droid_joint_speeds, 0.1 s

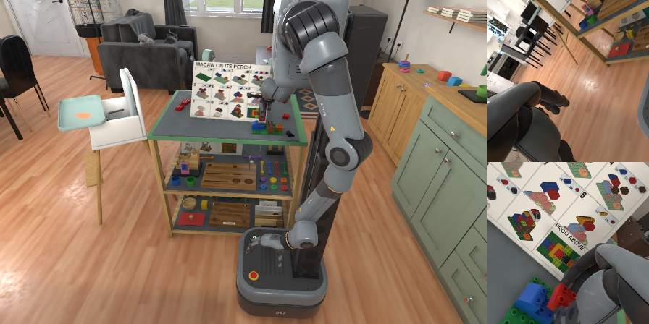R joints -50 53 -36 126 -22 -85 145, 138 -371 888, 1 -2 -100, 1 -100 2, 25, tips 17 25 123, 25 66 125, 6 67 124, -14 43 56. L joints -28 24 -45 56 42 29 -41, 112 261 615, 20 14 -97, -85 52 -9, 96, tips 17 13 122, 29 -106 123, 6 -107 125, -18 -107 121. Torso joints 848. Base. Camera 184 908 1520, 3 -81 -59, -100 -5 2

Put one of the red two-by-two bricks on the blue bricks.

[0.10, -0.09, -0.06, -0.15, -0.02, 0.03, 0.00, 0.89, 0.000, 0.000, 0.000, 0.000, 0.000, 0.000, 0.000, 0.000, 0.000, 0.000, 0.000, 0.000, 0.00, 0.00, 0.01, 0.01, 0.00, -0.01, -0.01, 0.00, 0.000, 0.000, 0.000, 0.000, 0.000, 0.000, 0.000, 0.000, 0.000, 0.000, 0.000, 0.000, 0.000, 0.000, 0.000, 0.00]
